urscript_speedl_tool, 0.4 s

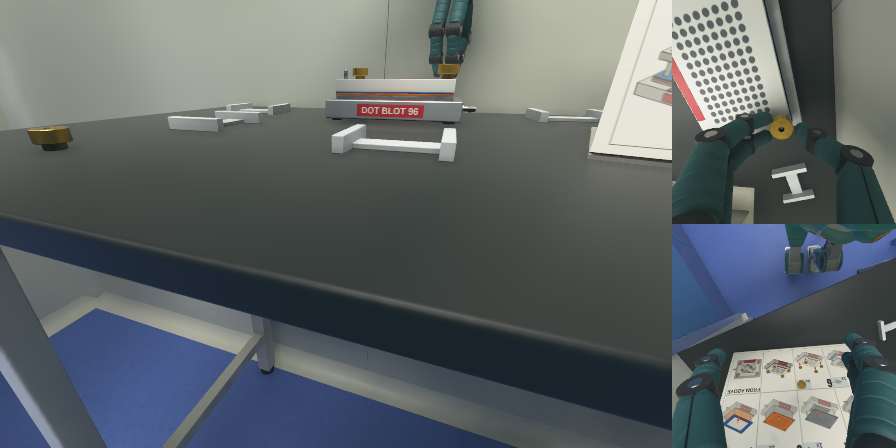R 289 -206 -15, 0 100 0, -77 0 64, 126, tips 0 -75 146, 12 74 147, -12 74 147. L 175 -22 525, 0 100 0, 56 0 83, 25, tips 0 21 145, 12 -21 146, -12 -21 147. Base. Head 40 25. Camera 51, 0 42 91, 100 0 0

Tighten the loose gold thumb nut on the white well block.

speedl(in_tool([0.000, 0.000, 0.000, 0.00, 0.00, 0.00]), a=5) # right
rq_move(0) # right
set_thumb([0.000, 0.000, 0.000]) # right
set_index([0.000, 0.000, 0.000]) # right
set_middle([0.000, 0.000, 0.000]) # right
speedl(in_tool([0.005, 0.001, 0.001, 0.00, -0.01, -2.09]), a=5) # left
rq_move(200) # left
set_thumb([0.000, 0.003, 0.000]) # left
set_index([0.000, -0.005, -0.002]) # left
set_middle([0.000, 0.000, 0.000]) # left
set_base([0.000, 0.000, 0.000])
set_head([0.00, 0.00])
